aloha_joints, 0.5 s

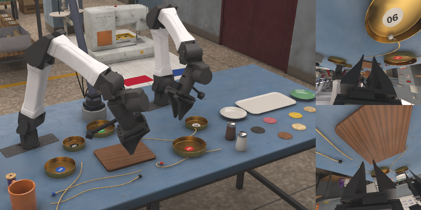R joints 30 16 102 43 70 -31, 371 -79 54, 9 45 -89, -90 41 12, 24. L joints 9 -11 131 52 56 -78, 284 205 55, 3 -57 -82, 100 2 2, 25. Camera 1367 -749 782, -71 56 -43, 61 79 1
[0.152, -0.191, 2.286, 0.907, 0.975, -1.361, 0.33, 0.519, 0.285, 1.780, 0.751, 1.221, -0.536, 0.32]

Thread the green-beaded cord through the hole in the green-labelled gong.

[0.744, -0.091, 2.174, 0.948, 1.049, -1.404, 0.33, 0.460, 0.179, 1.919, 0.762, 1.452, -0.037, 0.28]
